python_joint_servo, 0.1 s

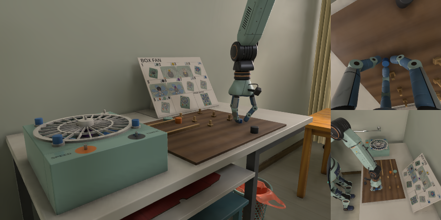R joints 26 47 96 4 32 -68, 458 -239 28, -1 0 -100, 78 62 -1, 24, tips 0 -20 147, 17 10 146, -17 10 147. Torso joints 305. Base. Camera -21 526 255, 76 -62 -22, -63 -77 -2
arm.servo_j([0.462, 0.821, 1.682, 0.075, 0.563, -1.195])
arm.gripper.move(0.024)
arm.move_thumb(0.000, -0.020, 0.147)
arm.move_index(0.017, 0.010, 0.146)
arm.move_middle(-0.017, 0.010, 0.147)
torso.move(0.305)
base.move(0.000, 0.000, 0.000)

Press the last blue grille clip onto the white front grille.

arm.servo_j([0.462, 0.822, 1.681, 0.075, 0.561, -1.195])
arm.gripper.move(0.022)
arm.move_thumb(0.000, -0.017, 0.147)
arm.move_index(0.015, 0.009, 0.146)
arm.move_middle(-0.015, 0.009, 0.147)
